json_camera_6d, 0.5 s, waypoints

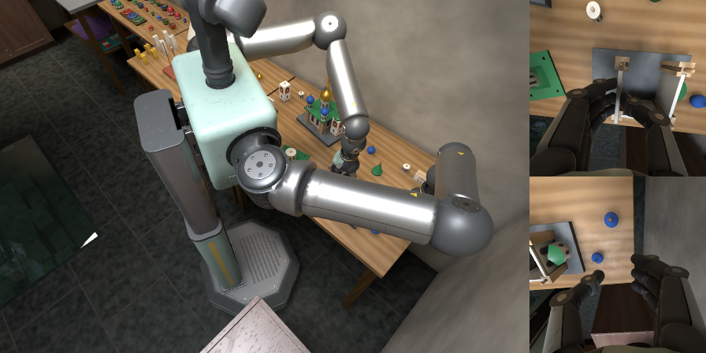R 474 131 964, 5 56 83, 67 59 -44, 39, tips 0 -29 145, 23 27 147, 0 28 147, -23 27 146. L 292 -9 1122, 9 42 90, 68 63 -36, 0, tips 0 10 145, 23 -8 147, 0 -8 146, -23 -7 147. Base. Camera 1865, -5 -56 -82
{"right": {"position": [0.474, 0.131, 0.964], "rotation": [0.737, -0.581, 0.344, 0.673, 0.592, -0.443], "gripper": 0.039, "thumb": [0.000, -0.029, 0.145], "index": [0.023, 0.027, 0.147], "middle": [0.000, 0.028, 0.147], "ring": [-0.023, 0.027, 0.146]}, "left": {"position": [0.292, -0.009, 1.122], "rotation": [0.723, -0.650, 0.232, 0.685, 0.633, -0.362], "gripper": 0.000, "thumb": [0.000, 0.010, 0.145], "index": [0.023, -0.008, 0.147], "middle": [0.000, -0.008, 0.146], "ring": [-0.023, -0.007, 0.147]}, "base": [0.000, 0.000, 0.000]}

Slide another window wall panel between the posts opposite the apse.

{"right": {"position": [0.474, 0.132, 0.964], "rotation": [0.737, -0.581, 0.344, 0.673, 0.592, -0.443], "gripper": 0.039, "thumb": [0.000, -0.029, 0.145], "index": [0.023, 0.027, 0.146], "middle": [0.000, 0.028, 0.147], "ring": [-0.023, 0.028, 0.146]}, "left": {"position": [0.293, 0.008, 1.147], "rotation": [0.722, -0.651, 0.232, 0.686, 0.632, -0.362], "gripper": 0.000, "thumb": [0.000, -0.021, 0.126], "index": [0.023, 0.009, 0.139], "middle": [0.000, 0.009, 0.138], "ring": [-0.023, 0.011, 0.139]}, "base": [0.000, 0.000, 0.000]}
